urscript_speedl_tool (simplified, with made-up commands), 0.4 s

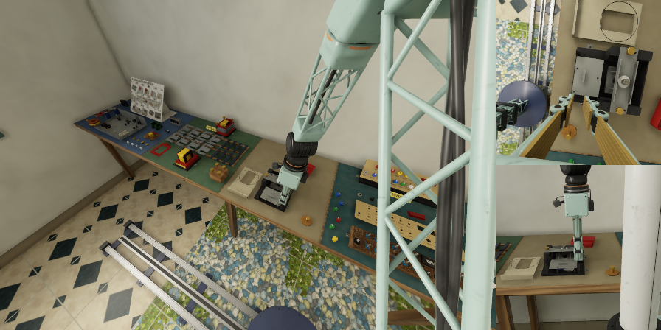R 180 694 447, 0 100 1, 48 -1 88, 26. Camera 782, 0 72 70, 100 0 0

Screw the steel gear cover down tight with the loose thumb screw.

speedl(in_tool([-0.204, -0.022, 0.000, 0.00, 0.00, 0.00]), a=5)
rq_move(217)
